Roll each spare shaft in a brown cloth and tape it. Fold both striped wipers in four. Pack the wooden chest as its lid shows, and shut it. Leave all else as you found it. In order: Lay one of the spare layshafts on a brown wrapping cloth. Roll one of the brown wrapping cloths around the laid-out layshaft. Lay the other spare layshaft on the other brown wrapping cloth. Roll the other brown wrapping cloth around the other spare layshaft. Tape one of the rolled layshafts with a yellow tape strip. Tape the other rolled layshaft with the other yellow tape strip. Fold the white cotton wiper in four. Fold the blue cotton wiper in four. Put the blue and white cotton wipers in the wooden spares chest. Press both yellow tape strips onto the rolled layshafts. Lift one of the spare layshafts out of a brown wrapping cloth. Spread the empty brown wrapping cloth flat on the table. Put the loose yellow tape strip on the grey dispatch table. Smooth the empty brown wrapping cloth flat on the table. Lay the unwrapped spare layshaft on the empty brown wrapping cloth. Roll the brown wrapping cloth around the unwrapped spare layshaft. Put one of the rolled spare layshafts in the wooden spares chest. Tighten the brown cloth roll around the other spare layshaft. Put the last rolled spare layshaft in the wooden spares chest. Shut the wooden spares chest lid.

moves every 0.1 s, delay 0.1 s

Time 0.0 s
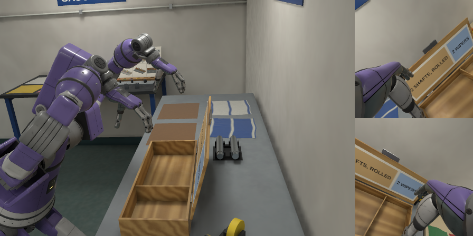C522 R456604494500600500596500471096t515488623i521606624m504606625r487607622e410581433 L483599577500600500404500529096t515512623i521394624m504394625r487393622e411588627

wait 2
B500502500
B499505501
B499507501
B499509502
B499511502
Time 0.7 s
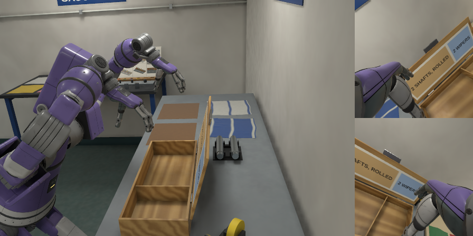C522 R456604496500600500596500471096t515488623i521606624m504606625r487607622e411581435 L483600579500600500404500528096t515512623i521394624m504394625r487393622e411588629

B498514502
B498516502
B498518503
B498520504
B497522504
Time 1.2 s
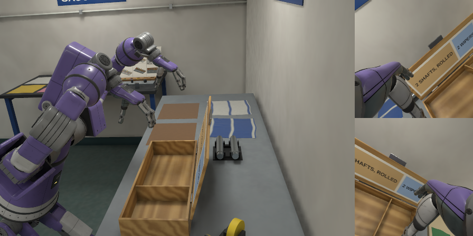C522 R458604506500600500596500473096t515488623i521606624m504606625r487607622e413581445 L484599589500600500404500527096t515512623i521394624m504394625r487393622e412588639

B497524504
B497526504
B497527504
B496529504
B496531505
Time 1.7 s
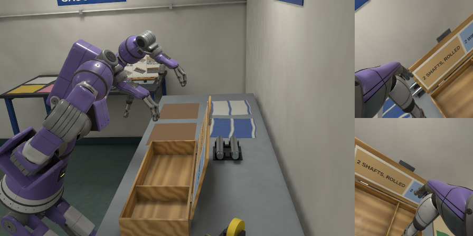C522 R460604519500600500596500474096t515488623i521606624m504606625r487607622e416581456 L486599603500600500403500526096t515512623i521394624m504394625r487393622e412588650

B496533505
B496534506
B495535506
B495537506
B495538506
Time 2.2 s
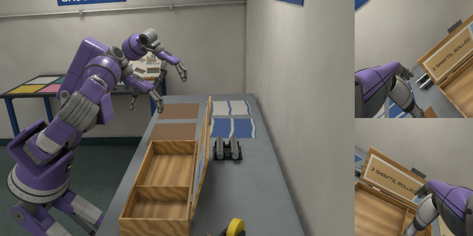C522 R463604538500600500597500476096t515488623i521606624m504606625r487607622e420581474 L487600623500600500403500524096t515512623i521394624m504394625r487393622e412588668

B495538506
B495540506
B495541506
B495542507
B495542507
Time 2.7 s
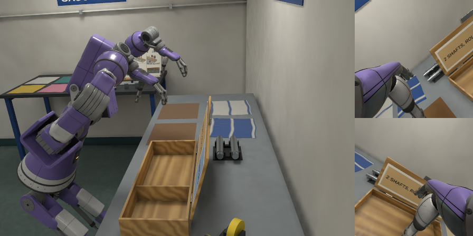C522 R466604561500600500598500478096t515488623i521606624m504606625r487607622e424581495 L488599646500600500402500522096t515512623i521394624m504394625r487393622e413588689

B495542507
B494543507
B494542507
B495543507
B495543507
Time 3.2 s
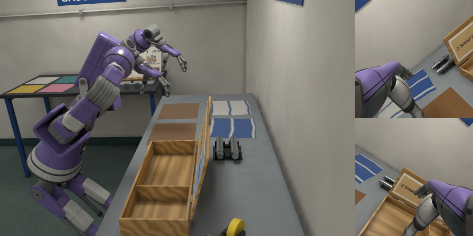C522 R468604586500600500598500480096t515488623i521606624m504606625r487607622e428581519 L488600671500600500402500520096t515512623i521394624m504394625r487393622e412588712

B495543507
B494543507
B495542507
B495542507
B495540506
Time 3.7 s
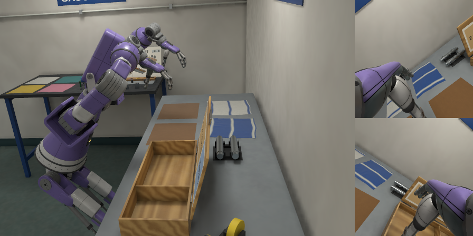C522 R470604610500600500599500483096t515488623i521606624m504606625r487607622e432581542 L488599696500600500401500517096t515512623i521394624m504394625r487393622e411588736

B495540506
B495539506
B495538507
B495536506
B495535506
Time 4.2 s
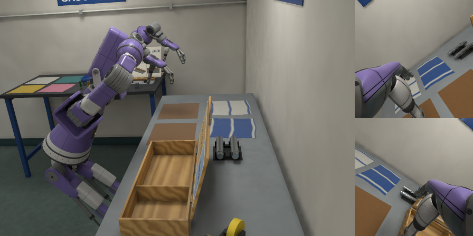C522 R472604633500600500599500485096t515488623i521606624m504606625r487607622e435581564 L487600720500600500401500515096t515512623i521394624m504394625r487393622e409588757

B496534505
B496533505
B496532505
B496529505
B497527505
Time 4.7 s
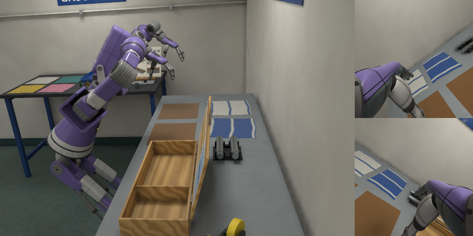C522 R472604654500600500599500487096t515488623i521606624m504606625r487607622e437581587 L486600741500600500401500513096t515512623i521394624m504394625r487393622e407588779

B497526504
B497524504
B497523503
B498520503
B498518503
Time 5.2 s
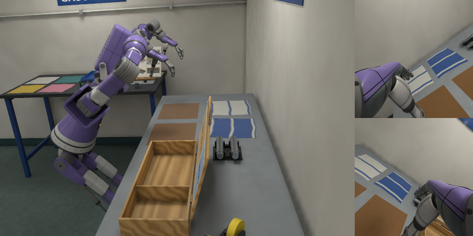C522 R473604667500600500599500488096t515488623i521606624m504606625r487607622e438581598 L485600754500600500401500512096t515512623i521394624m504394625r487393622e406588789

B498516503
B498514502
B498512502
B499510502
B499507501
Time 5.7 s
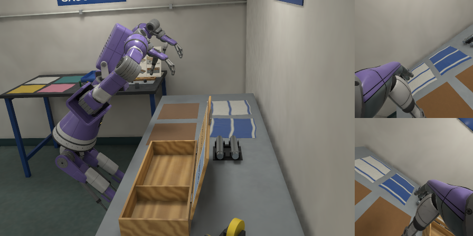C522 R473604675500600500599500489096t515488623i521606624m504606625r487607622e439581606 L484600762500600500401500511096t515512623i521394624m504394625r487393622e405588798

B500504501
B500502500
hold
hold
hold
R504502497t500503501i500497501m500497500r500497500
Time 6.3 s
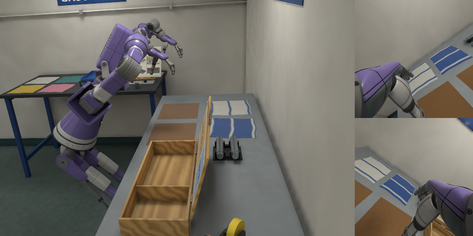C522 R473604677500600500599500489096t515488623i521606624m504606625r487607622e439581609 L484600764500600500401500511096t515512623i521394624m504394625r487393622e404588800

R509504494499500500500t500508501i500492501m500491500r500491500
R516507490498500500500t500512501i500489501m500488500r500488500
R521509486497500501500t500512500i500488500m500488500r500488500
R526512483496500501500t500511500i500489500m500488500r500488500
R528514481496500500500t500512500i500489500m500488500r500488500
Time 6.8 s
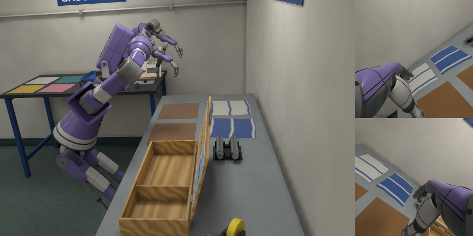C522 R480607672499600497599500489076t515501624i521592625m504593625r488593622e440583607 L484599764500600500401500511096t515512623i521394624m504394625r487393622e404588800

R529516480496500500500t500505500i500498500m500499500r500494500
R529517479496500500500t501515500i500493500m500497500r500495500
R528517479496500500500t500503500i500497500m500496500
R527517478495500500500t500507500i500495500m500496500
R527518478495500500500t501517497i500488499m500491499
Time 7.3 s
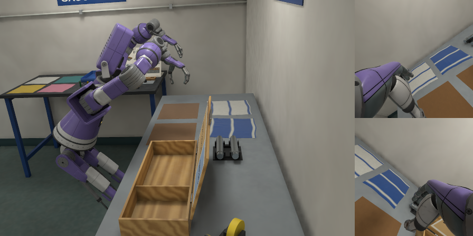C522 R495615662499599489599500489053t516515625i521582626m504583625r488583622e443590604 L484599764500600500401500511096t515512623i521394624m504394625r487393622e404588800

R526519479496500501500t500498500i500499500m500499500
R525519479496500501500i500502500
R525520478496501500500t499488501
R524519478496500500500m500501500
R523521477495500500500i500501500
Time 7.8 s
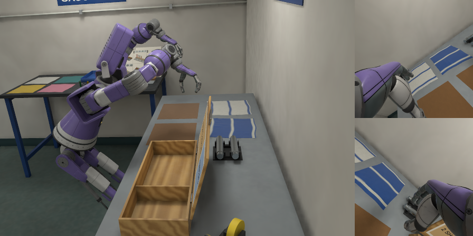C522 R509625651497598482599501489053t515513624i521581625m504582625r488582622e445596602 L484599764500600500401500511096t515512623i521394624m504394625r487393622e404588800

R523521477495500500500
R523523477495500500500
R521522478496500500500
R521523477496500500500
R520523477497500500500
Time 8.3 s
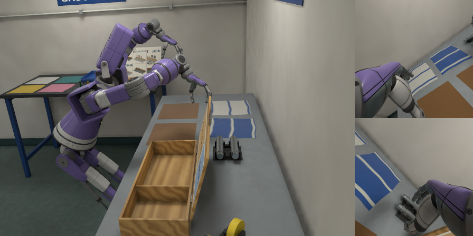C522 R521636640497596474599500489054t515512624i521581625m504582625r488582622e447602601 L484600764500600500401500511096t515512623i521394624m504394625r487393622e404588800

R519524477498500500500
R518524476
R517525476
R517526476
R516526476
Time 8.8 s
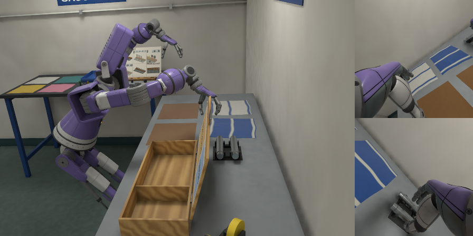C522 R532650627496596471599501489054t515512624i521581625m504582625r488582622e449611599 L484599764500600500401500511096t515512623i521394624m504394625r487393622e404588800

R515527476
R513527477
R512526478
R510522481
R507516486
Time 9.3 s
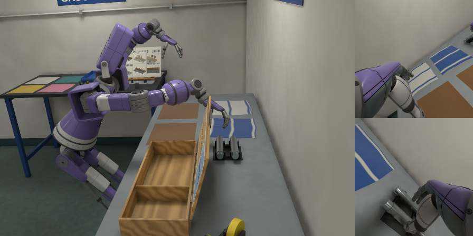C522 R539662616496596471599501489054t515512624i521581625m504582625r488582622e449617597 L484599764500600500401500511096t515512623i521394624m504394625r487393622e404588800

R505511490
R502506495
hold
R500500500
hold
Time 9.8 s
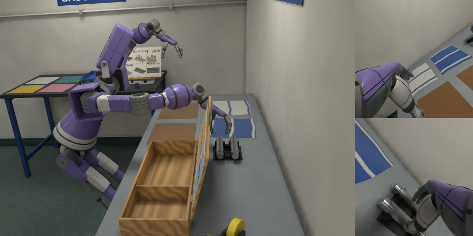C522 R540666613497596471599500489054t515512624i521581625m504582625r488582622e449620597 L484599764500600500401500511096t515512623i521394624m504394625r487393622e404588800

Rt500503500i500497500m500497500r500497500
R500502500t500504500i500498500m500499500
R500505499t501513499i500493500m500497500
R499509497t500503500i500498500m500499500
R499511496t500498500i500500499
R498514495i500502500
R498516495
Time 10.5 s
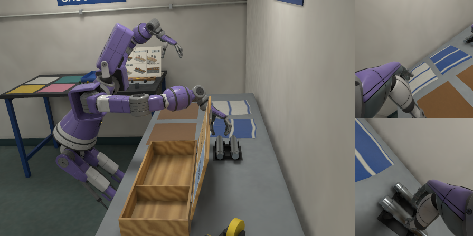C522 R540669612497596471599500489044t515519624i521577625m504579625r488579622e449621596 L484600764500600500401500511096t515512623i521394624m504394625r487393622e404588800

R499517495
R499516495
R499516495
R499517495
R500515496
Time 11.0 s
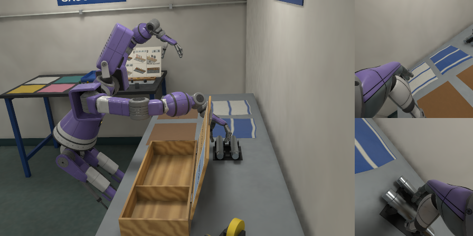C522 R540678609497596471599500489048t515515624i521578626m504579625r488579622e448625595 L484600764500600500401500511096t515512623i521394624m504394625r487393622e404588800

R499513496
R500510497
R500507498
R500504500
hold
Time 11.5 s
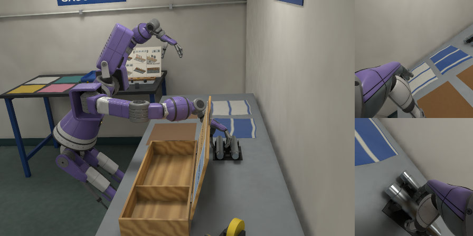C522 R540684608497596471599500489048t515515624i521578626m504579625r488579622e448628594 L484599764500600500401500511096t515512623i521394624m504394625r487393622e404588800

hold
hold
Rt500505500i500495500m500495500r500495500
hold
Rt500505500i500495500m500495500r500495500
Rt500504500i500494500m500495500r500495500
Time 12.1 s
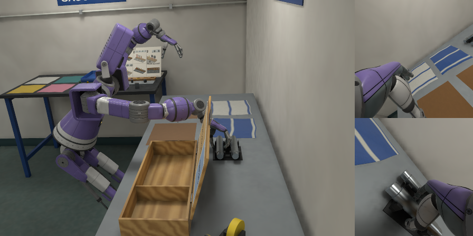C522 R540684608497596471599500489039t515520624i521573626m504574625r488575622e448628594 L484600764500600500401500511096t515512623i521394624m504394625r487393622e404588800

Rt500504500i500494500m500495500r500495500
Rt500504500i500494500m500495500r500495500
Rt500504500i500499500m500501500r500499500
Rt500504500m500501500
Rt500504500
